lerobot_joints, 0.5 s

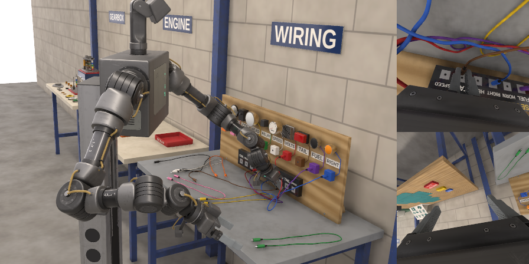R joints -18 37 33 115 -58 -20 52, 448 -474 233, 80 22 -57, -27 96 0, 110. L joints 47 30 -76 73 -34 -65 131, 627 322 69, 52 38 -77, -59 81 1, 11. Torso joints 936. Base. Camera 479 -1632 865, -12 96 -27, 99 13 3
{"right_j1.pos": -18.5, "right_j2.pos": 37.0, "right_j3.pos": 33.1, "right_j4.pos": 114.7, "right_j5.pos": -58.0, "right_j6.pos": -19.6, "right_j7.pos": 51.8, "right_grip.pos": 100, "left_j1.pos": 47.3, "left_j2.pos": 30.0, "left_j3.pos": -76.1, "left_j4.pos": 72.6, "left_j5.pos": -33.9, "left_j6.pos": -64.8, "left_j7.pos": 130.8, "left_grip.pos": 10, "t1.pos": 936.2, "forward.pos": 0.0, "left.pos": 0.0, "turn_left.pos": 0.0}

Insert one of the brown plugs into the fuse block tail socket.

{"right_j1.pos": -18.5, "right_j2.pos": 37.0, "right_j3.pos": 33.1, "right_j4.pos": 114.7, "right_j5.pos": -58.0, "right_j6.pos": -19.6, "right_j7.pos": 51.7, "right_grip.pos": 100, "left_j1.pos": 47.6, "left_j2.pos": 29.6, "left_j3.pos": -76.7, "left_j4.pos": 71.0, "left_j5.pos": -32.7, "left_j6.pos": -63.3, "left_j7.pos": 129.8, "left_grip.pos": 0, "t1.pos": 936.2, "forward.pos": 0.4, "left.pos": 0.0, "turn_left.pos": 0.0}
